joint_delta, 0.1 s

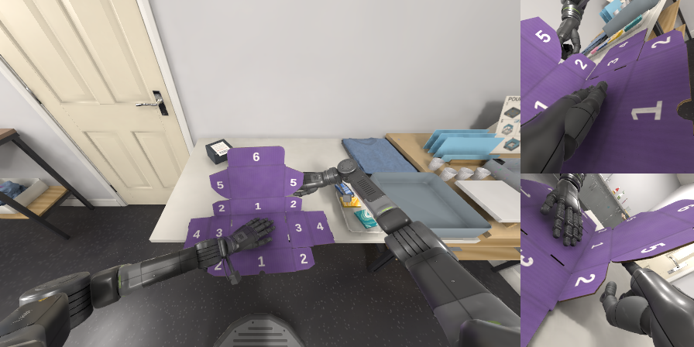R joints 53 26 -41 48 102 -73 -99, 583 -167 828, 21 31 -93, -6 95 30, 0, tips 32 78 95, 33 146 94, 5 40 64, -10 38 59, -22 37 54. L joints 34 39 -76 104 13 -26 35, 396 20 740, 20 -25 -95, -61 73 -32, 30, tips 55 -104 74, 27 -143 97, 4 -155 100, -18 -146 96, -40 -123 85. Torso joints 311. Base. Head 0 41. Camera 90 0 1408, 73 0 -68, 0 -100 0

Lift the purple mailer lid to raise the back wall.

R464556490651478497512501t500500500i500500499m500500500r500499501l500500500 L512498488499516485496499t501500500i501499497m501503504r500503503l500500500 B500500500
